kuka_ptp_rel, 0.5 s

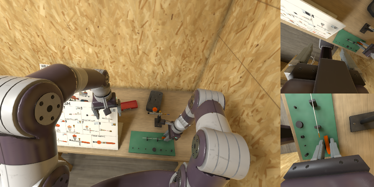R joints 23 15 70 79 -134 -25 -143, 359 -243 26, 8 30 -95, 97 -24 0, 22. L joints -19 15 5 107 0 53 19, 407 72 291, 0 0 -100, 0 -100 0, 94. Torso joints 796. Base. Camera 20 -14 813, 68 -12 -72, -17 -99 0

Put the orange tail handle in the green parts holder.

R: PTP_REL {A1 1.04, A2 -4.40, A3 -5.33, A4 5.62, A5 -4.71, A6 -3.97, A7 4.54}
L: PTP_REL {A1 -0.05, A2 -0.25, A3 0.03, A4 0.25, A5 -0.02, A6 -0.09, A7 0.06}
